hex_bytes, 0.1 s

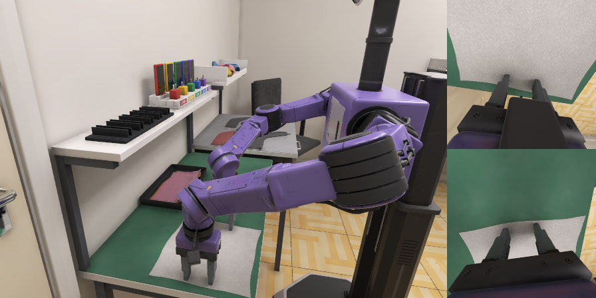R 4 520 719, 0 100 -1, 98 0 -20, 49. L -49 521 514, 0 100 0, 98 0 -20, 50. Base. Camera 1254, 1 35 94, 100 -2 0

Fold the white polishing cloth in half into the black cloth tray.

80080080080080080079080080080080080080077A800800800
